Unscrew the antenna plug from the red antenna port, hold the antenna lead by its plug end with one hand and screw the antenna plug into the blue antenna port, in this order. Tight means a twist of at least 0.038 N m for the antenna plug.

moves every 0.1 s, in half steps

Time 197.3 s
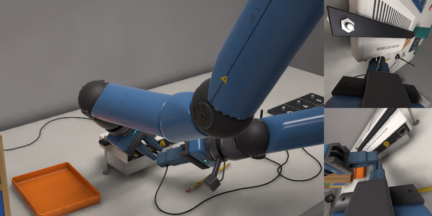C523 R501640498418545536558564550003e622582467 L498639504550574544556433549013e524575424

hold
hold
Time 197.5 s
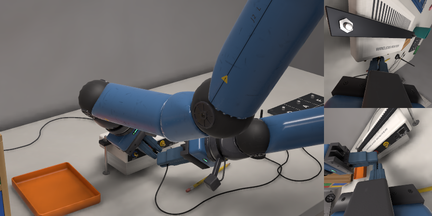C523 R501640498418545536557564551003e622582467 L498638504550574544556433549008e524575424

hold
hold
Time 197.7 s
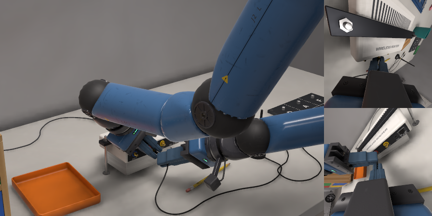C523 R501640498418545536557564551003e622582467 L498638504550575544556433549008e524575424

R500500498 L505500497
R503500496 L507500495
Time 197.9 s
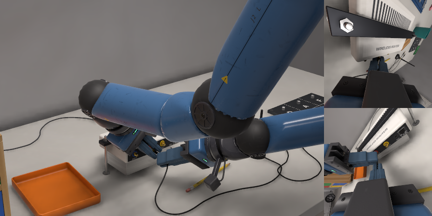C523 R501640498418545536558564551003e622582467 L498639504550575544556434549008e525575424

L507500495
hold
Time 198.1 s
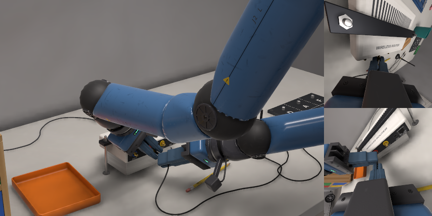C523 R501640497418545536557564551003e622582467 L499638504550575544556434549008e525575423

hold
hold
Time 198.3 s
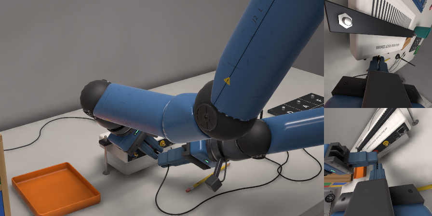C523 R501640497418545536557564551003e622582467 L499638504550575544556434549008e525575423

R500500498 L505500497
R503500494 L507500493
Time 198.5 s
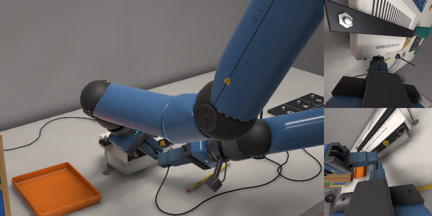C523 R502640497418545536558564551003e622582467 L499639504550575544556434549008e525575423

R502498488 L505500487
R497498483 L499500482
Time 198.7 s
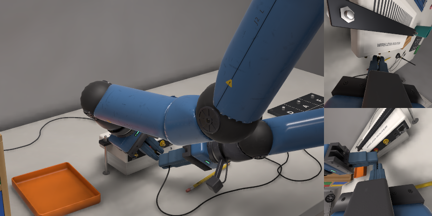C523 R502640495418545536558564550003e623582466 L499638502550575544556433549008e526576422

R488500479 L490500478
R478500477 L482502476
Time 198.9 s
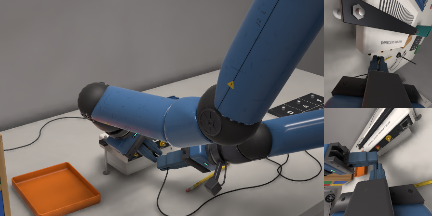C523 R500640493418545536558564551003e622582466 L498638500550575544556433549008e526576421

R474500479 L476502477
R471498480 L476500479
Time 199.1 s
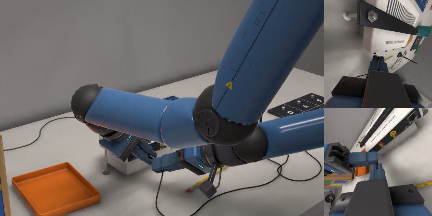C523 R497640490418545536558564551003e618581466 L494639497550574544556433549008e524576420

R478500486 L481500484
R483498493 L487500491
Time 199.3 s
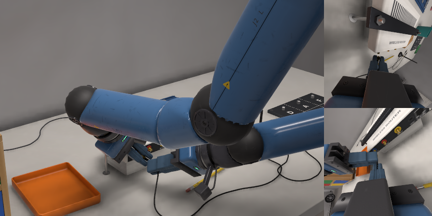C523 R495640489418545536558564551003e617581466 L493639496550574544556433549008e523576420

R487498502 L492500500
R490498508 L493500505
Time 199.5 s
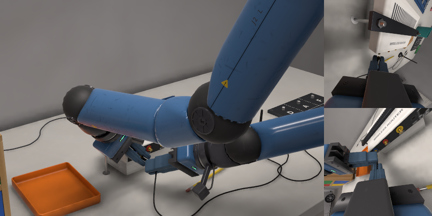C523 R494640490418545536558564551003e615581466 L491638496550575544556433549008e522575421

L497500506
R497500504
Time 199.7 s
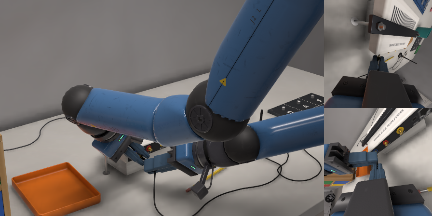C523 R494640490418545536558564551003e615581466 L491639497550575544556433549008e522575421

hold
hold
R498498502 L500500500
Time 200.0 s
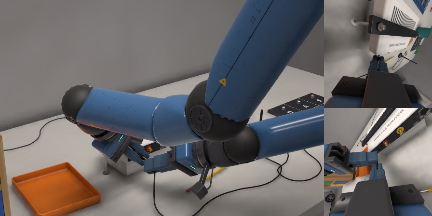C523 R494640490418545536558564551003e614581466 L491639497550575544556433549008e522575422

R495498505 L499500504
R495498507 L497500506
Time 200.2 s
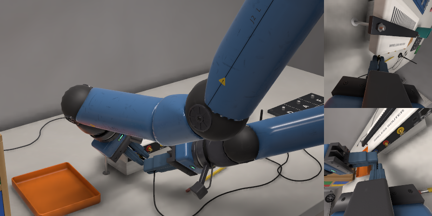C523 R493640491418545536558564551003e614580466 L491638497550575544556433549008e521574422

R495498507 L497500504
R495498505 L497500504
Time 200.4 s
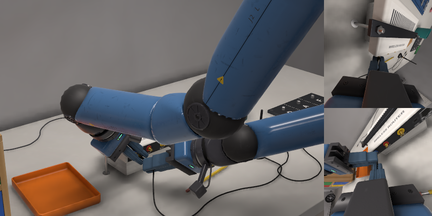C523 R493640491418545536557564551003e614580466 L490638498550575544556433549008e521574422

R495498505 L499500504
L500500502500502500500
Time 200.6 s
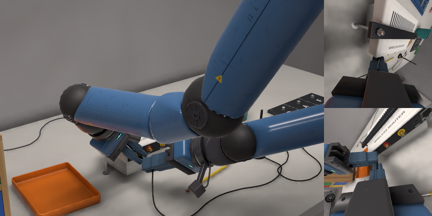C523 R492640491418545536558564551003e613580466 L490639498550575544556433549008e520574423

hold
hold
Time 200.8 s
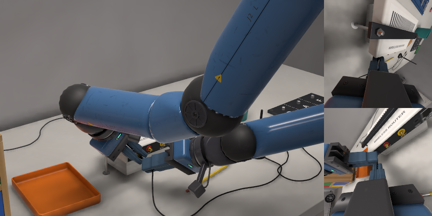C523 R492640491418545536558564551003e613580466 L490639498550574544556433549008e520574423

L502502500485500515500
L500502500472500531500
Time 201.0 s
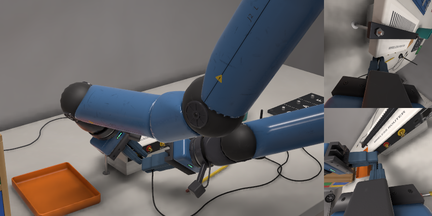C523 R492640491418545536558564551003e613580466 L490639498547579540559438552008e521574423

L500502500467500536500
L500502500467500536500
